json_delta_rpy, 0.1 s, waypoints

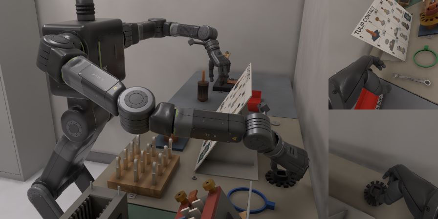R 700 -155 945, -4 50 -87, 100 8 0, 34, tips 15 13 125, 15 81 125, 6 44 74, -10 40 67, -21 39 59. L 413 353 1052, -1 0 -100, -70 71 0, 56, tips 15 -12 124, 24 -82 126, 7 -82 126, -10 -40 66, -21 -39 59. Base. Camera 602 -1000 1430, -29 89 -36, 95 30 -1

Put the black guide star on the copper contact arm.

{"right": {"position": {"x": -11.1, "y": 8.3, "z": -16.0}, "rotation": {"roll": -0.2, "pitch": 0.1, "yaw": 0.0}, "thumb": {"thumb_x": 0.0, "thumb_y": -0.1, "thumb_z": 0.0}, "index": {"index_x": 0.0, "index_y": -0.3, "index_z": 0.0}, "middle": {"middle_x": 0.0, "middle_y": 0.0, "middle_z": -0.1}, "ring": {"ring_x": -0.1, "ring_y": 0.9, "ring_z": -0.5}, "little": {"little_x": -0.6, "little_y": 0.0, "little_z": 0.3}}, "left": {"position": {"x": 0.0, "y": -0.8, "z": 0.2}, "index": {"index_x": -0.7, "index_y": -0.4, "index_z": 0.0}, "middle": {"middle_x": 0.0, "middle_y": -0.2, "middle_z": 0.0}, "ring": {"ring_x": 0.0, "ring_y": 0.1, "ring_z": 0.0}, "little": {"little_x": 0.2, "little_y": -0.1, "little_z": 0.0}}, "base": {"forward": 0.1, "left": 0.0, "turn_left": 0.0}}
